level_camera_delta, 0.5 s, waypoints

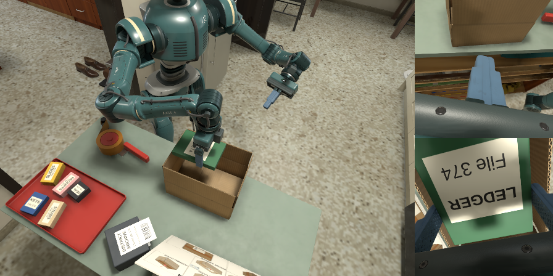R 34 651 461, 1 100 0, 39 -1 92, 104. L 266 646 678, -58 54 -62, -73 0 68, 0. Base. Camera 893, 4 79 62, 100 -6 0

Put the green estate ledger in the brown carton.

R501641498500500500490 L500500500500500500501 B500500500
